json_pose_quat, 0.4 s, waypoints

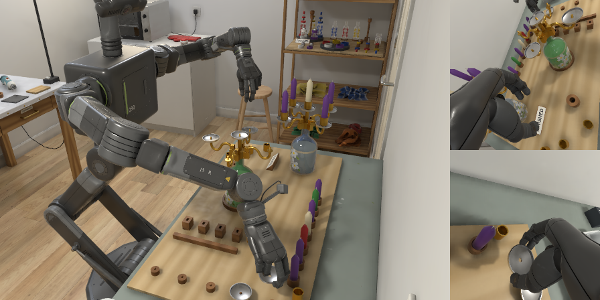R 652 -360 847, -1 0 -100, 76 -65 0, 49, tips 15 13 124, 24 76 125, 6 77 125, -10 40 61, -21 40 55. L 380 257 1056, 0 0 -100, -64 76 0, 47, tips 14 -16 124, 24 -78 125, 6 -77 125, -10 -40 66, -21 -39 60. Base. Camera 805 -1046 1571, -32 82 -48, 93 36 -2
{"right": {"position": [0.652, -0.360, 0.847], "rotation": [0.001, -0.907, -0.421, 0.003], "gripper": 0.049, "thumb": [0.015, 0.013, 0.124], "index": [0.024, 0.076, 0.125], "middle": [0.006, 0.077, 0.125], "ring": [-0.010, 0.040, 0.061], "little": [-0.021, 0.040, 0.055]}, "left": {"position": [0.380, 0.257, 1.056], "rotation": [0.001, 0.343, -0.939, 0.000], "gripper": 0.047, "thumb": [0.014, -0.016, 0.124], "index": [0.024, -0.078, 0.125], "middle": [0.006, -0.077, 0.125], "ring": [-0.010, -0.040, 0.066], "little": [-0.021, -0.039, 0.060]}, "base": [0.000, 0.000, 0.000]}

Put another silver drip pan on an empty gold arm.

{"right": {"position": [0.607, -0.261, 0.916], "rotation": [0.005, -0.909, -0.417, 0.013], "gripper": 0.034, "thumb": [0.016, 0.024, 0.123], "index": [0.023, 0.068, 0.124], "middle": [0.006, 0.072, 0.124], "ring": [-0.010, 0.041, 0.057], "little": [-0.021, 0.041, 0.052]}, "left": {"rotation": [0.000, 0.343, -0.939, 0.000], "gripper": 0.046, "middle": [0.006, -0.078, 0.125], "ring": [-0.010, -0.041, 0.066]}}
